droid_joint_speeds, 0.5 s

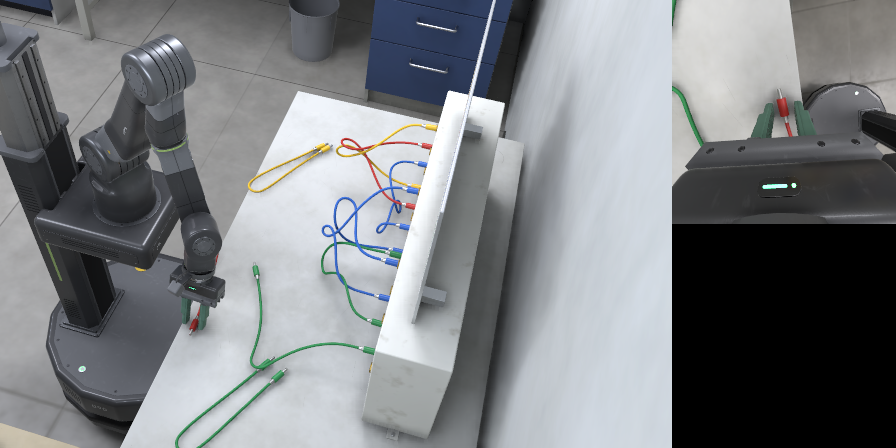R joints 28 40 123 -62 19 126, 349 -265 818, -3 -32 -95, -100 8 0, 29. Torso joints 430. Base. Camera 805 -1040 2190, -13 64 -76, 96 27 6

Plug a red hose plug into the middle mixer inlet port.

[0.00, 0.01, 0.00, -0.01, 0.00, 0.01, 1.00, 0.000, 0.000, 0.000, 0.000]
